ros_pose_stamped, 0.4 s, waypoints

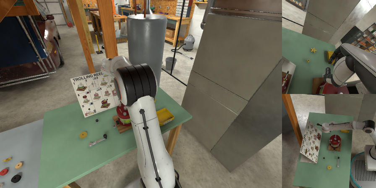R 581 -232 155, -1 -5 -100, -52 -86 5, 7, tips 24 46 154, 25 87 157, 9 62 105, -14 57 94, -31 55 84. Base. Camera 13 108 722, 64 -43 -63, -56 -83 0
pose: {position: {x: 0.5807, y: -0.2316, z: 0.1550}, orientation: {x: 0.963, y: -0.268, z: 0.004, w: 0.026}}
gripper: {position: 0.0075}
thumb: {thumb_x: 0.0244, thumb_y: 0.0457, thumb_z: 0.1545}
index: {index_x: 0.0253, index_y: 0.0871, index_z: 0.1565}
middle: {middle_x: 0.0087, middle_y: 0.0619, middle_z: 0.1050}
ring: {ring_x: -0.0140, ring_y: 0.0569, ring_z: 0.0938}
little: {little_x: -0.0305, little_y: 0.0551, little_z: 0.0844}
base: {forward: 0.0000, left: 0.0000, turn_left: 0.000}

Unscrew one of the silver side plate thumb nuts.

pose: {position: {x: 0.5590, y: -0.1940, z: 0.1917}, orientation: {x: 0.826, y: -0.563, z: -0.015, w: 0.020}}
gripper: {position: 0.0072}
thumb: {thumb_x: 0.0245, thumb_y: 0.0457, thumb_z: 0.1545}
index: {index_x: 0.0256, index_y: 0.0864, index_z: 0.1562}
middle: {middle_x: 0.0085, middle_y: 0.0619, middle_z: 0.1049}
ring: {ring_x: -0.0140, ring_y: 0.0570, ring_z: 0.0931}
little: {little_x: -0.0299, little_y: 0.0549, little_z: 0.0839}
